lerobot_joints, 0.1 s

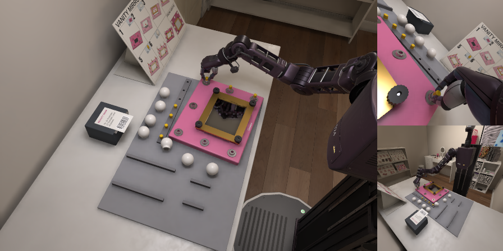R joints 20 33 2 86 -139 68 166, 543 -331 59, 6 1 -100, 98 17 6, 2, tips 13 28 104, 15 48 105, 6 38 53, -8 36 47, -18 35 43. Torso joints 700. Base. Camera 374 517 943, 15 -55 -82, -95 -32 4
{"j1.pos": 19.9, "j2.pos": 32.9, "j3.pos": 1.5, "j4.pos": 86.1, "j5.pos": -138.8, "j6.pos": 68.2, "j7.pos": 166.2, "grip.pos": 2, "thumb_x.pos": 12.8, "thumb_y.pos": 28.4, "thumb_z.pos": 103.8, "index_x.pos": 14.7, "index_y.pos": 48.0, "index_z.pos": 105.3, "middle_x.pos": 5.8, "middle_y.pos": 37.6, "middle_z.pos": 52.5, "ring_x.pos": -8.4, "ring_y.pos": 35.9, "ring_z.pos": 46.9, "little_x.pos": -18.4, "little_y.pos": 35.2, "little_z.pos": 42.8, "t1.pos": 700.0, "forward.pos": 0.0, "left.pos": 0.0, "turn_left.pos": 0.0}

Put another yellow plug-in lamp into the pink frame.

{"j1.pos": 19.8, "j2.pos": 32.9, "j3.pos": 1.5, "j4.pos": 86.0, "j5.pos": -138.8, "j6.pos": 68.1, "j7.pos": 166.1, "grip.pos": 0, "thumb_x.pos": 13.3, "thumb_y.pos": 30.4, "thumb_z.pos": 103.3, "index_x.pos": 13.7, "index_y.pos": 46.1, "index_z.pos": 104.8, "middle_x.pos": 5.8, "middle_y.pos": 37.6, "middle_z.pos": 53.3, "ring_x.pos": -8.5, "ring_y.pos": 35.7, "ring_z.pos": 46.8, "little_x.pos": -18.0, "little_y.pos": 35.3, "little_z.pos": 42.8, "t1.pos": 700.0, "forward.pos": 0.1, "left.pos": -0.1, "turn_left.pos": 0.0}
